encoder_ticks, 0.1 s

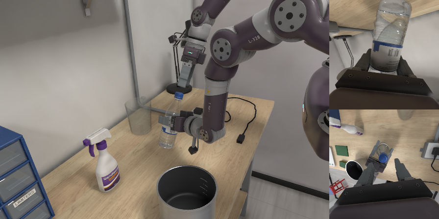R joints -11 43 -6 102 30 29 154, 533 -39 1197, 19 29 -94, 24 -94 -24, 58. L joints -18 59 48 69 -4 -72 -21, 579 3 1051, 90 -36 -24, 43 84 34, 65. Torso joints 948. Camera 166 676 1513, 48 -75 -47, -86 -51 -6
1919,2542,1978,3209,2385,2382,3806,58,1838,2720,2593,2831,2008,1227,1814,65,948

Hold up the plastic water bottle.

1924,2564,1978,3188,2410,2402,3821,58,1839,2719,2594,2832,2006,1224,1806,60,948
